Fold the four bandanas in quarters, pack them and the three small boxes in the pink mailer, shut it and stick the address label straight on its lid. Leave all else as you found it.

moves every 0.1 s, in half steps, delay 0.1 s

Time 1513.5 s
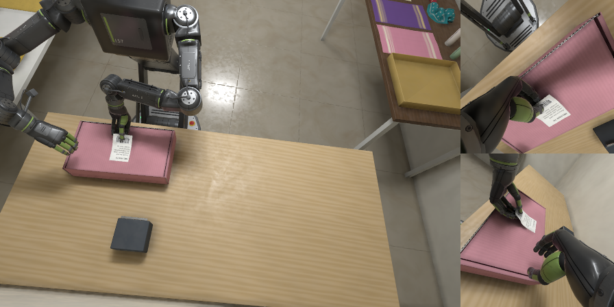C564 R369733363508600499597492475035t515522624i521572625m504572625r488573622l472575609e307698432 L413746378495550414497414450000t515458624i520447624m504447624r487451621l472449610e483700396

hold
R518498499501498502500
R534500495499494503500
R551502492499492503500
R562504493502492503500e535502464
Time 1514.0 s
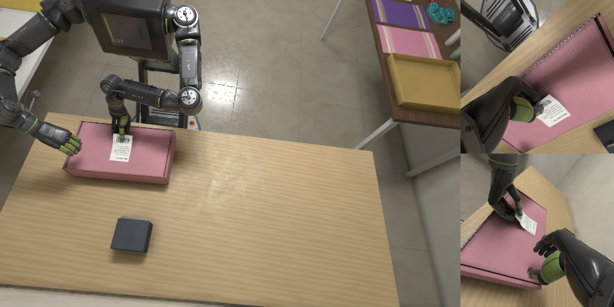C564 R375734362507600499597493479035t515522624i521572625m504572625r488573622l472575609e311698428 L413746378495550414497414450000t515458624i520447624m504447624r487451621l472449610e484700396

R567506493500490504500e539496460
R566508491500490504500
R565510494500490504500
R565510494499490503500
R566512495499492503500
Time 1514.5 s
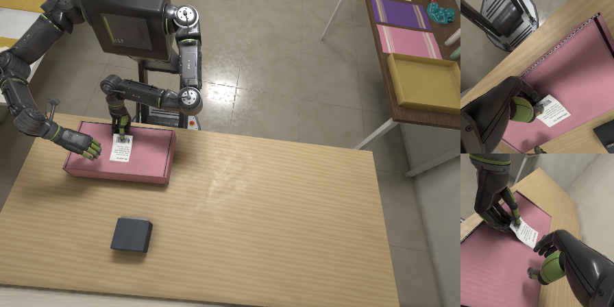C564 R391737359503600501599497487035t515522624i521572625m504572625r488573622l472575609e320698420 L413746378495550414497414450000t515458624i520447624m504447624r487451621l472449610e483700396

R567512497499494503500
R571514495
R571516495
R558522497
R543528499
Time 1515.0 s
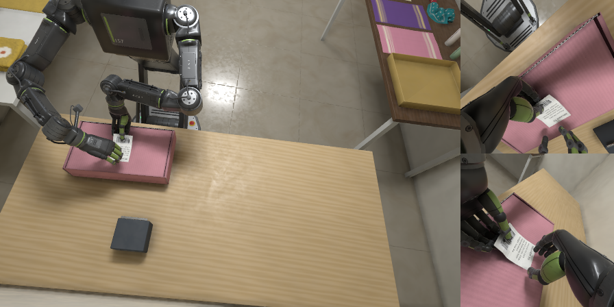C564 R411742358502600501600498491035t515522624i521572625m504572625r488573622l472575609e335701411 L413746378495550414497414450000t515458624i520447624m504447624r487451621l472449610e483700396

R523530501
R510526501
R502516503
hold
R499500503
